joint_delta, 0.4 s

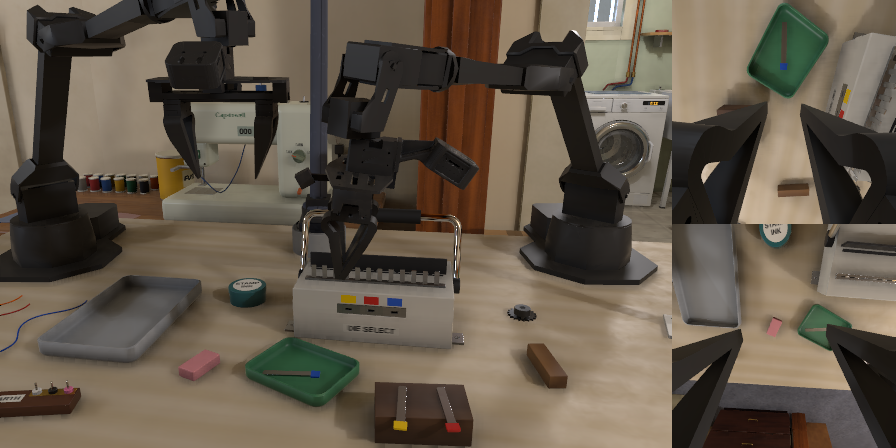R joints 53 27 52 1 103 54, 342 -85 224, -3 -1 -100, 1 100 -1, 66. L joints 47 40 45 5 90 133, 427 54 140, -2 -12 -99, -100 7 1, 26. Camera 955 60 349, -95 -3 -30, -3 100 -1

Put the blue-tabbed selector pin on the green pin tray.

done
